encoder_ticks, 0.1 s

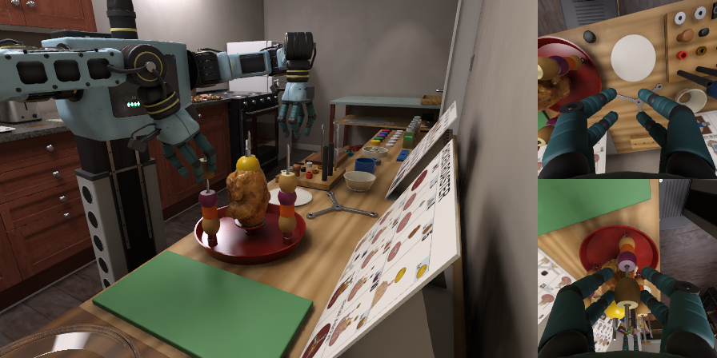R joints 90 55 -87 131 95 -69 -98, 366 -70 998, 5 40 -92, -99 12 0, 36, tips 18 -26 131, 19 26 132, -19 24 132, -19 -25 132. L joints 100 71 -91 122 98 -96 -43, 397 267 1021, 0 0 -100, 7 100 0, 27, tips 18 21 131, 19 -22 131, -19 -21 131, -19 21 131. Torso joints 699. Base. Camera 856 -477 1197, -57 75 -34, 80 60 -2
3071,2678,1057,3538,3127,1266,934,36,18,-26,131,19,26,132,-19,24,132,-19,-25,132,3188,2855,1018,3438,3158,958,1563,27,18,21,131,19,-22,131,-19,-21,131,-19,21,131,699,0,0,2048

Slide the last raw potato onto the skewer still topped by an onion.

3025,2685,1026,3541,3064,1309,926,36,18,-25,131,19,27,132,-19,19,131,-19,-20,131,3188,2855,1018,3438,3158,958,1563,26,18,21,132,19,-21,132,-19,-21,132,-19,21,131,699,0,0,2048
